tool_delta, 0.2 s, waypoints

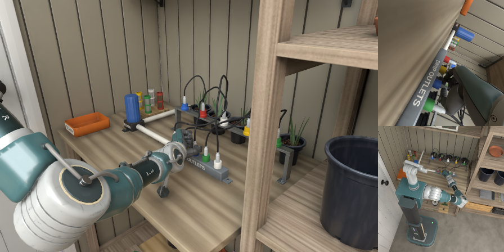R 25 424 775, 78 27 56, -58 -1 82, 0, tips 13 43 103, 18 63 107, 6 45 63, -10 43 56, -22 41 51. Base. Camera 480, -1 41 91, 100 2 0

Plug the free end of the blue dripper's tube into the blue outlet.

R499506497501501500501t500499499i500501501m500499500r500500500l501499501 B500500498
